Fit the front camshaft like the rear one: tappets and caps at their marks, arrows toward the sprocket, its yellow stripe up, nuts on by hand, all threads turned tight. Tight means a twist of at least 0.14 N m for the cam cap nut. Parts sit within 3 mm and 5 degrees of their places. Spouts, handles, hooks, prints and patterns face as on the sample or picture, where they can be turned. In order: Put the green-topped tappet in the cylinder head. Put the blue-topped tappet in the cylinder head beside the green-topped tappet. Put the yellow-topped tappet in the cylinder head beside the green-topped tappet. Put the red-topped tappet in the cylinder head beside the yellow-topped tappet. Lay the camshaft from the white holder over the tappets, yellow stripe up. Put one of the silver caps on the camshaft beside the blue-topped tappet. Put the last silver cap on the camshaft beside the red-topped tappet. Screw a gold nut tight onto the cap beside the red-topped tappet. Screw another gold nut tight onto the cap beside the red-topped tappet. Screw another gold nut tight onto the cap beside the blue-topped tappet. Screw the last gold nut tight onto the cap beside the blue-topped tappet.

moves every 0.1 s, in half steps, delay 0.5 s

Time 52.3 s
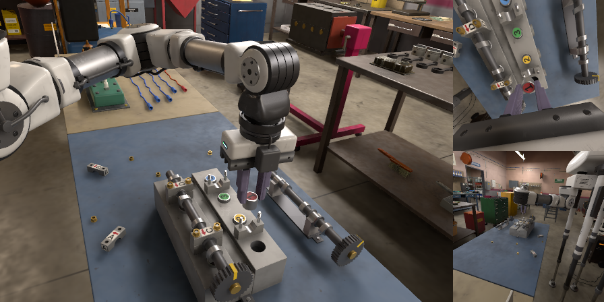C531 R517593360499600501597500523025e459546430

R500500500
R500500500
R500502500
R500514500
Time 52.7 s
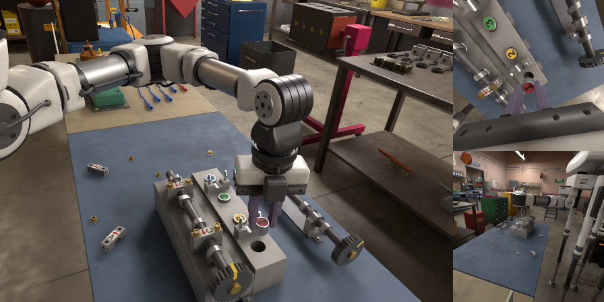C531 R519601357500600500600500509025e463551428

R499530499500498500500
R499538499
R500538497
R500532500
R500524500
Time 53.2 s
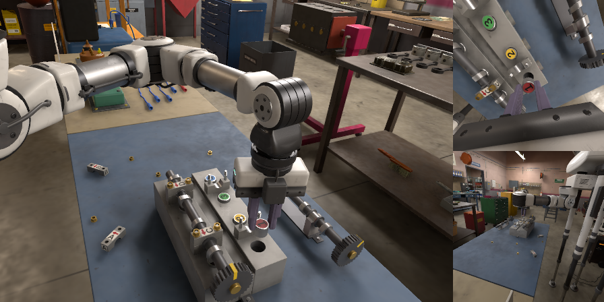C531 R519602357500600500600500510025e463551428

R500520500
R500516500
R500510500
hold
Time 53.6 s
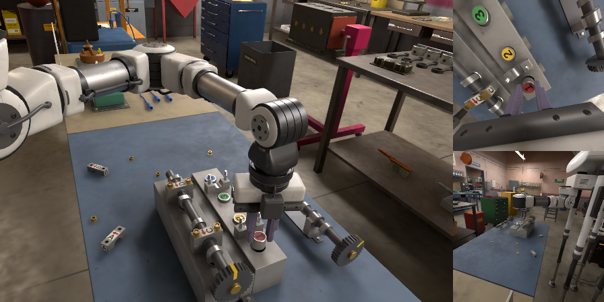C531 R519610357500600500599500510025e462555428

hold
R500502500500500500537
hold
hold
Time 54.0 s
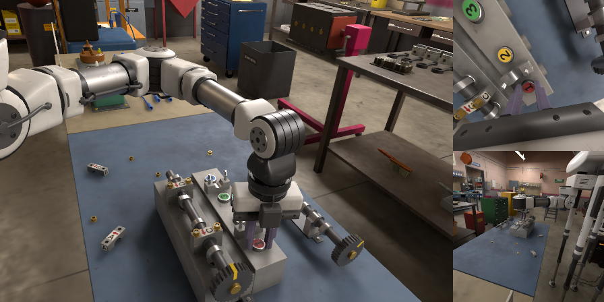C531 R519614357500600500599500511025e462556428

hold
hold
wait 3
R500490500e500500500
R500472500e503496497
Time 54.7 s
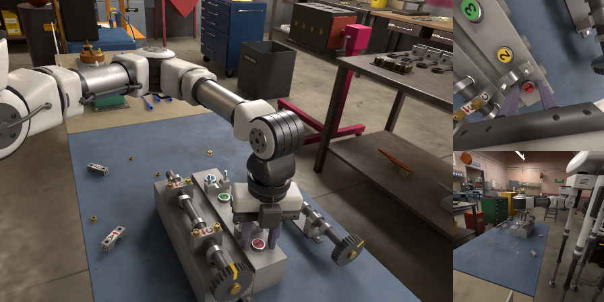C531 R519614357500600500599500511052e462557428

R501448501500502503500
R507424505498506504500
R519428515497516506500
R532454530492532510500
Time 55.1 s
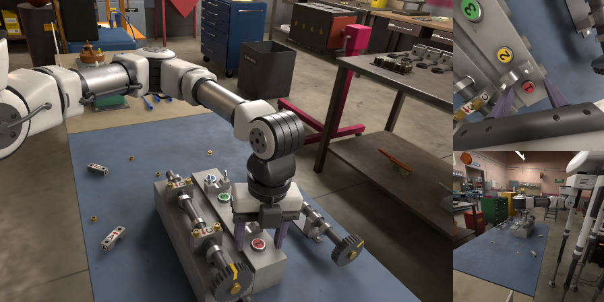C531 R519614357500600500599500511062e462557428

R543478539491542514500
R545490540491544514500
R546496539489542512500
R546500539487542512500
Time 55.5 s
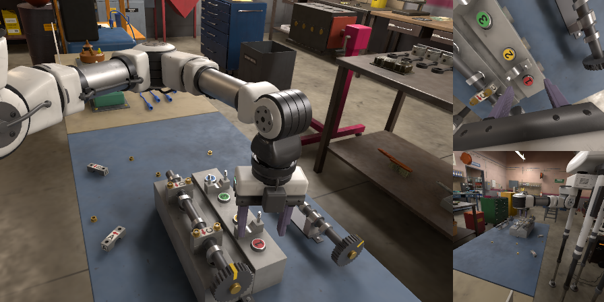C531 R521601358498600499600502507062e463550427

R545504540485542511500
R545510540485542511500
R546516539484542509500
R546524539481542509500
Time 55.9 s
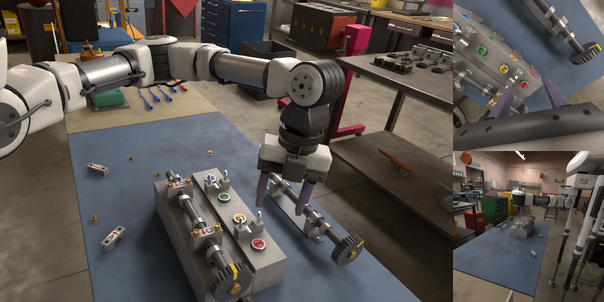C531 R530596366488599495597510477062e467550425

R546530542481542509500
R546536542483542508500
R545540538481540506500
R543542536480538505500
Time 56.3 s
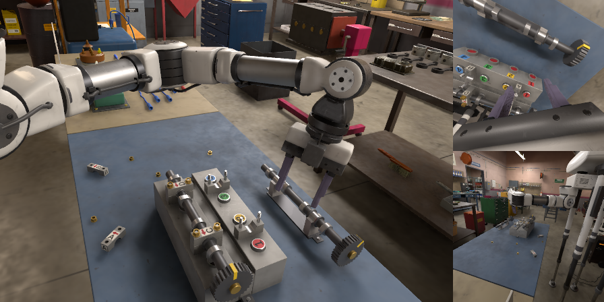C531 R540597374477597489583514447062e473552420

R537538532483532505500e545458448
R526528523487522504500
R516510518494512500500
R505508506497506500500
